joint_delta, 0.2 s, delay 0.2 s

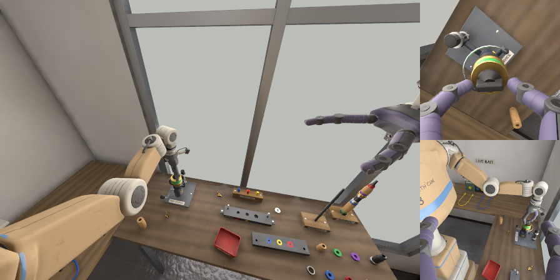R joints 94 48 -58 80 -84 61 135, 375 -174 580, -23 92 -31, 97 24 -1, 126, tips 0 -74 146, 0 74 147. L joints 50 1 8 51 -24 -102 58, 529 292 189, -1 0 -100, -76 -65 1, 43, tips 0 30 146, 0 -29 146. Torso joints 653. Base. Camera 103 18 739, 79 18 -58, 22 -98 0

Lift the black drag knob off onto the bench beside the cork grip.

L502502499496501503499491t500495500i500505500 B500500500
